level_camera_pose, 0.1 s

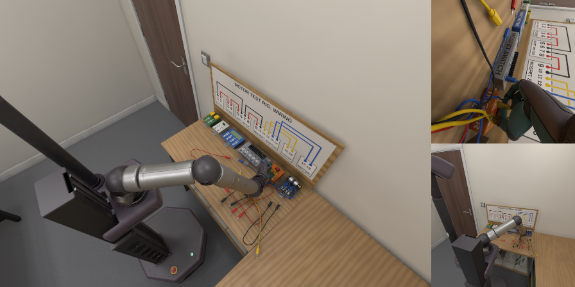R 248 995 536, 82 52 25, -29 0 96, 0, tips 16 36 105, 18 57 108, 7 45 63, -10 43 56, -22 42 51. Base. Camera 1862, -6 80 60, 100 7 0
R562749384582552525471500596000t500500500i500500500m500500500r500500500l500500500 B500500500

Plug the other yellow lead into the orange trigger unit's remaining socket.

Rt504519489i505480487m500501499r500500499l501500499
